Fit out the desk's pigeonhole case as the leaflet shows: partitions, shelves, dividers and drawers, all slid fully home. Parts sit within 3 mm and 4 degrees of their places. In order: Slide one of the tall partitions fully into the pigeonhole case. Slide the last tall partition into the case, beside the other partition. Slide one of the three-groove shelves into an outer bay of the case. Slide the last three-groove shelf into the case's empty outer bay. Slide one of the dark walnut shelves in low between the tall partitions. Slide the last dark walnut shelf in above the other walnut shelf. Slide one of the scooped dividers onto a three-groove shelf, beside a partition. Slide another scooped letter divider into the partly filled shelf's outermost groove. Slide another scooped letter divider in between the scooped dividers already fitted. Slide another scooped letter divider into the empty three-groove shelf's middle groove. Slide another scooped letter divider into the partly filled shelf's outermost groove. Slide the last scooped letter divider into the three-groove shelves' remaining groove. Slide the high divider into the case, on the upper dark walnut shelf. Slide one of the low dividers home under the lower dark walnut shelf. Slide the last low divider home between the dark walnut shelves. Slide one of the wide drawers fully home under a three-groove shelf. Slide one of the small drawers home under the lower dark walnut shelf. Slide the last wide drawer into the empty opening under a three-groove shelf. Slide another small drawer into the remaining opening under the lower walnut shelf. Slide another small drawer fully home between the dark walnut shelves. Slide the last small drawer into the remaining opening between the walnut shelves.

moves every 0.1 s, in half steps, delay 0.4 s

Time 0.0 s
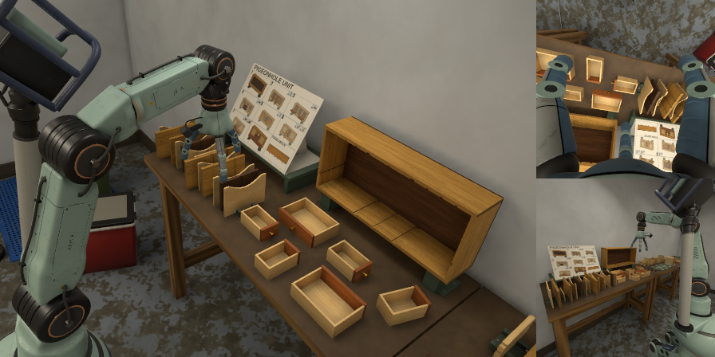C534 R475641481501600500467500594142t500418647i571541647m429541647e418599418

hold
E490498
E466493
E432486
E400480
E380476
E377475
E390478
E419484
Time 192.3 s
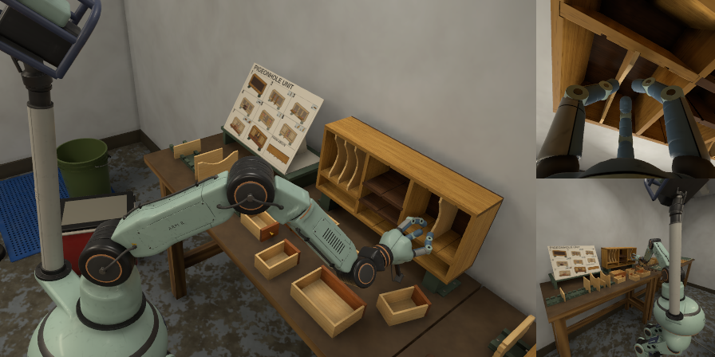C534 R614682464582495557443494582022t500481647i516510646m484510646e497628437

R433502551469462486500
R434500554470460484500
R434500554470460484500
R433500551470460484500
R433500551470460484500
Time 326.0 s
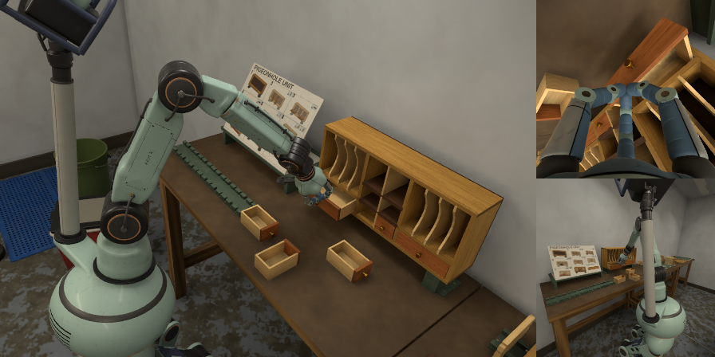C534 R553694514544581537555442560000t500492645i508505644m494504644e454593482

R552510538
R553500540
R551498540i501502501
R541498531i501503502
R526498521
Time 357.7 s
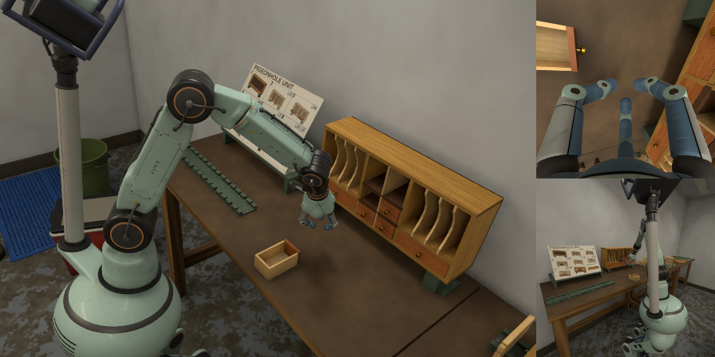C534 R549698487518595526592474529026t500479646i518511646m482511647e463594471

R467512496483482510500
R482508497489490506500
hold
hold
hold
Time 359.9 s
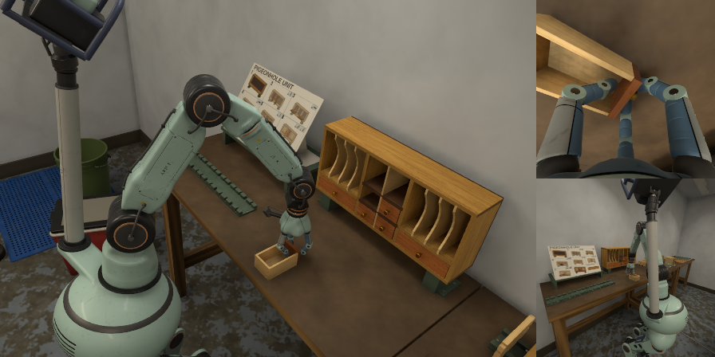C534 R532723485501600500580500560026t500479646i518511646m482511647e470599477

Rt500499500i501500500m503498499
Rt500506496i492495495m509494494
Rt500513493i483490490m517490489
Rt500519489i477488485m522487484
R500490500t500518491i479489487m521488486
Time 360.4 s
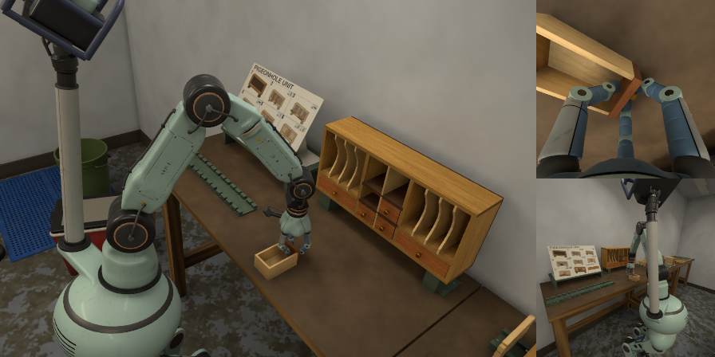C534 R532723485501600500580499560016t500485647i514509647m486508648e470599477

R500476500t500517491
R500452500
R500432500
R503422499500512500500
R507424498500526500500
R512448498499538502500
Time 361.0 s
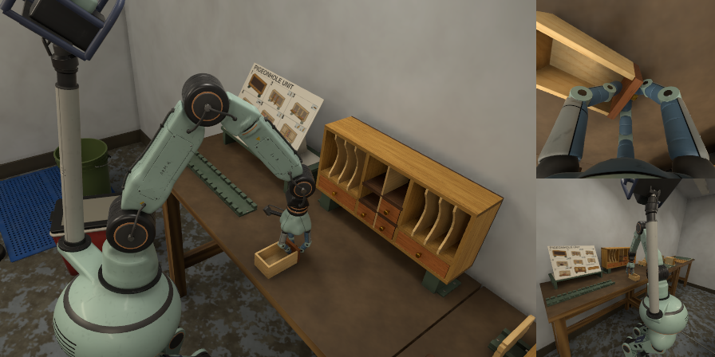C534 R532721485501600500580499560011t500487646i512507645m489507646e469598477

R513478499499546502500
R513492501502550501500
R511492500502550501500i481488488m520487487
R510490497500550500500
R512490498500548500500
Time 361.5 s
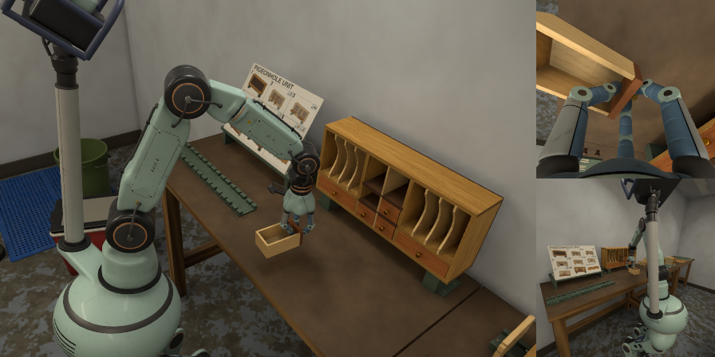C534 R534702485501600500589499545011t500487646i512507645m489507646e460593475

R513490499500550500500
R512492498500550500500
R512490498502548501500
R512490498502550501500
R513490499500550500500
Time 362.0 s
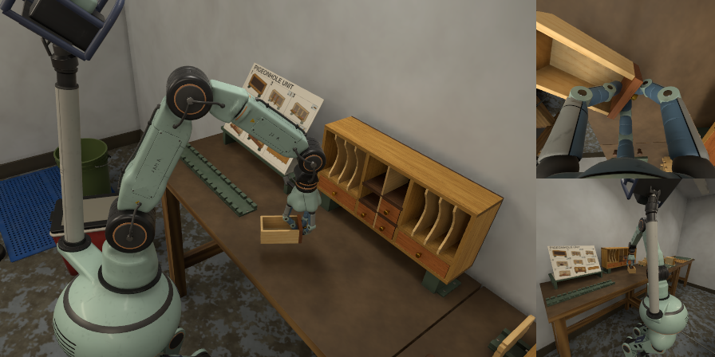C534 R537700484501600501600499499011t500487646i512507645m489507646e461594475

R513490499500550500500
R512490498500550500500m519486486
R512490498502550501500
R512490498502548501500
R512492498500548500500
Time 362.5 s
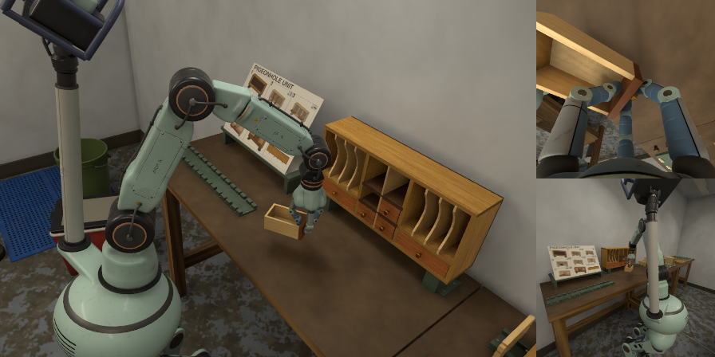C534 R540697484501600501588499453011t500487646i512507645m489507646e463595474

R512490498500550500500
R512490498503550499500
R512490498503550499500
R512490498502550501500
R513490499502548501500t500517490i482487487m519487487
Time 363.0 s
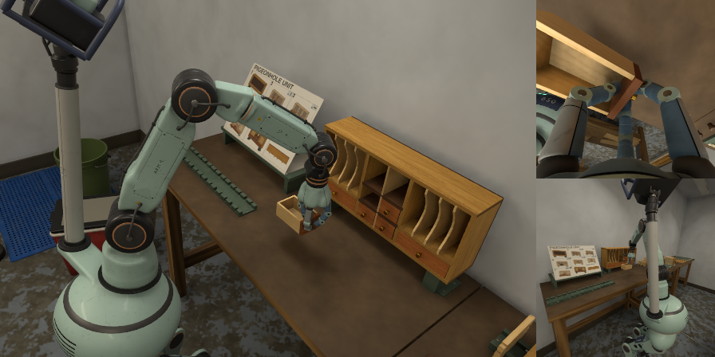C534 R544695483502600501556500417011t500486646i512507645m488506646e464595474

R513490499500548500500
R512490498500550500500
R512490498502550501500
R512490498502550501500
R512490498503550499500
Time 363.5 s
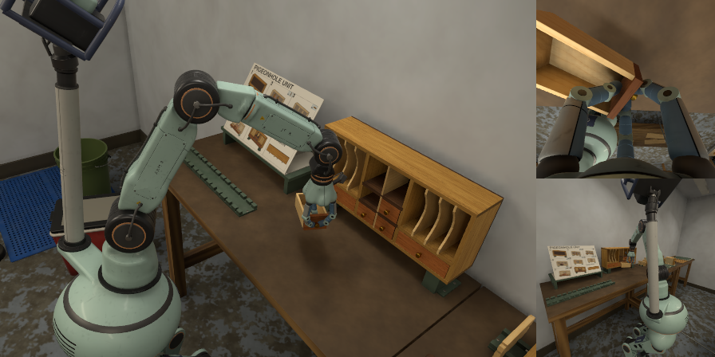C534 R547692483503600502512501401011t500486646i512507645m488506646e465596474

R512490498503548499500
R512490498500548500500
R512490498500550500500
R511490500502550501500t500518490m518486487
R517492505503546499500
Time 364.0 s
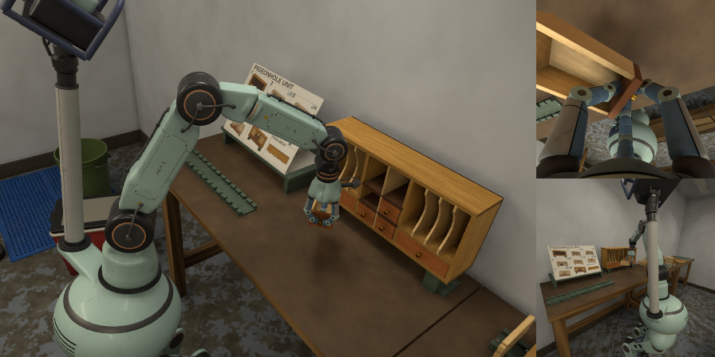C534 R550689482503600502465503407011t500486646i512507645m488506646e467597474

R526494510503538499500
R533496520500524500500
R535498525
R523500518
hold
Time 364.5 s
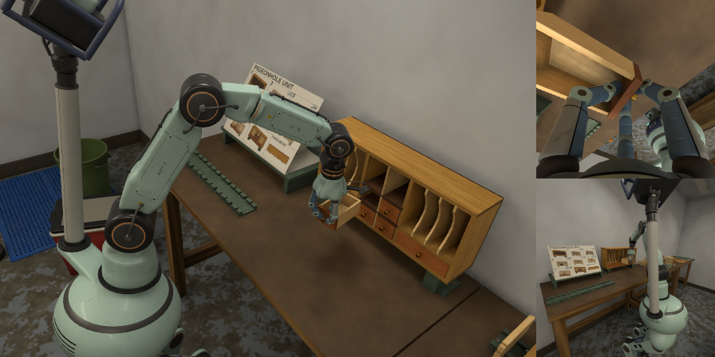C534 R554687482504600501426504432011t500486646i512507645m488506646e469598474

hold
hold
hold
hold
R506498502
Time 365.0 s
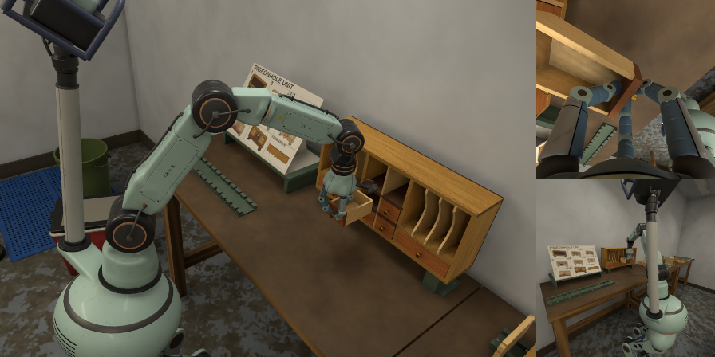C534 R561687486504600500420503441011t500486646i512507645m488506646e475602475

R510496506
R512498509
R512500509502500501500i483487488m517485487
R512498509
R510498506499500502500
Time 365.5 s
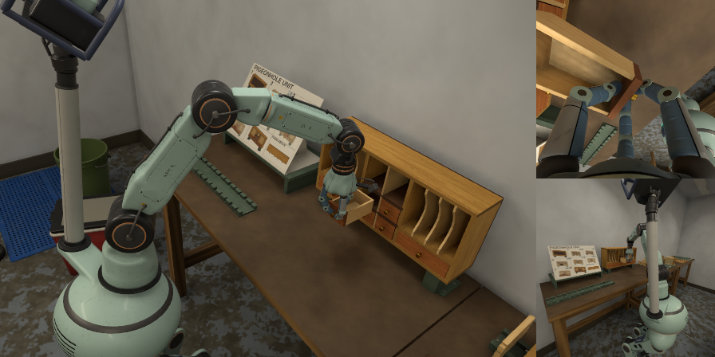C534 R561686487504600501420504441011t500486646i512507645m488506646e475602475

R509498506
R507500505
hold
hold
hold
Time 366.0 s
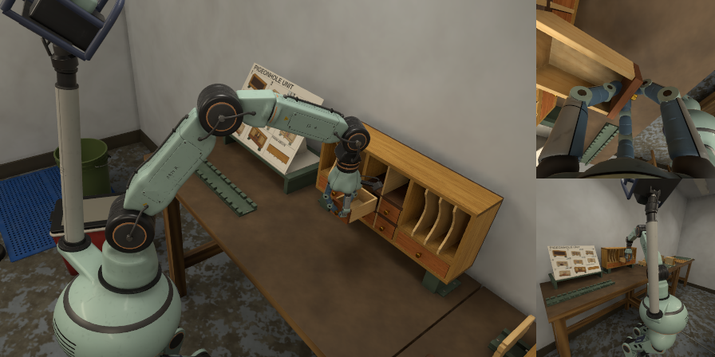C534 R564686489503600501420503441011t500486646i512507645m488506646e478604476

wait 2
R501500503
R507500505
R512500509
R513500510
R512500509
R507498505
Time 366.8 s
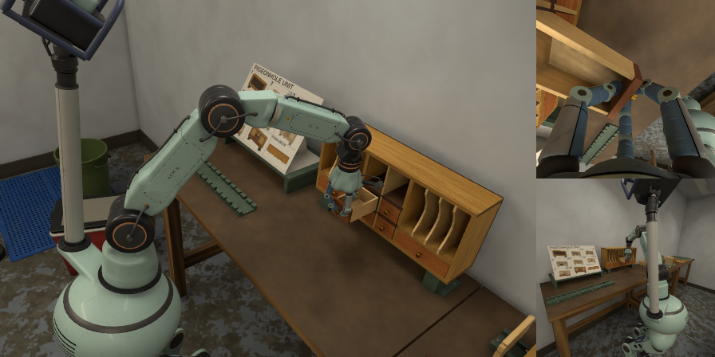C534 R565686490503600501420503441011t500486646i512507645m488506646e479605477

hold
R500500500i484486488m517485488
hold
R504500501
R515498510
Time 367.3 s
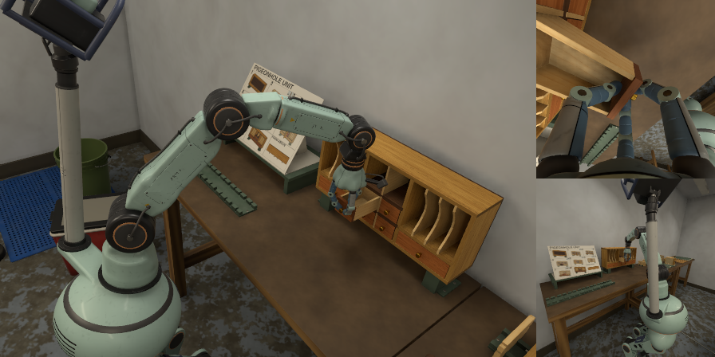C534 R568686492503600501420503441011t500486646i512507645m488506646e481607477

R528498522
R535502527
R532502523t500514492i487489491m513489491
R518500514t500505498i496496498m504496498
Rt500499500i501501500m499501500
Rt500497500i503502500m497502500
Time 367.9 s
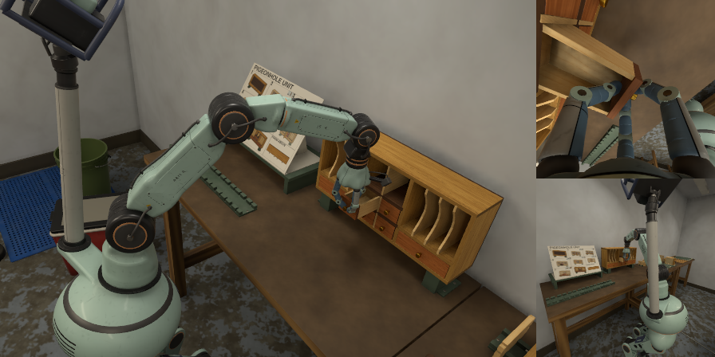C534 R572686495503600501420503441011t500486646i512506645m488506646e484610478

Rt500496500i504502500m496503500
Rt500495500i505503500m495504500
Ri505503501m495503500
Ri503502501m497502500
R500496500i501501501
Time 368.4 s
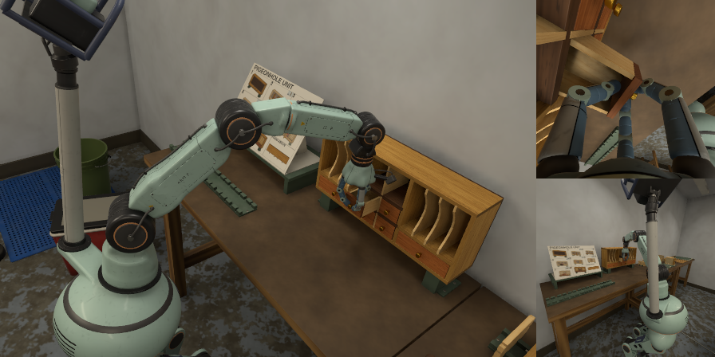C534 R575686497503600501420503441017t500483646i514508646m486508646e489615480

R501472498
R499452497503500499500t500505500i496498500m505497500
R495460491511500487500i495497500m509495500
R490480483519500473500t500505500m504498500
R485494477527500465500t500505500i495497500m505497500
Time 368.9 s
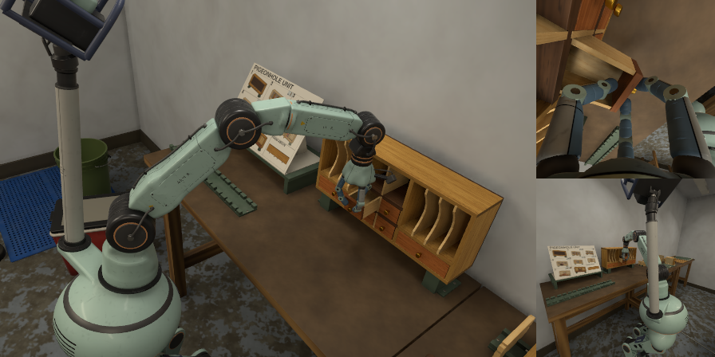C534 R575685497503600501420503441027t500479647i519511647m481511646e488615480

R486502475530500462500t500501500i499499500m501499500
R489506474528500462500t500505498i493496497m508496497
R490508477528502462500t500501500i499499500m501499500
R489508479524502466500t500507497i491495495m508495495
R490506481520500471500t500512494i485492491m514492491
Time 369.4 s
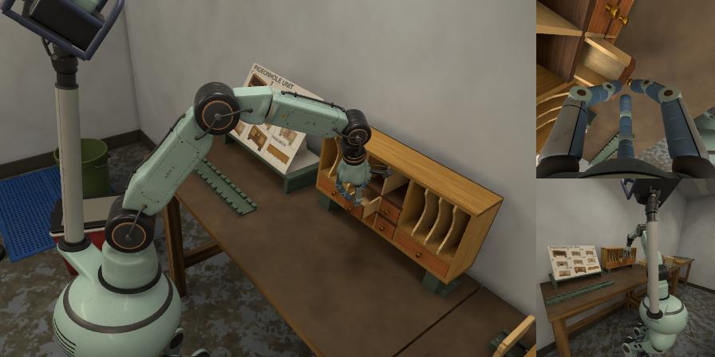C534 R574678494523596517423529443014t500486647i513508647m488507647e476603475

R493506484518500477500t500498501i501501501m498501501
R495506485517500479500t500498501i501501501m499501501
R494506487514500480500
R497510490514500480500t500499501i502501502m497502502
R508526501510500485500
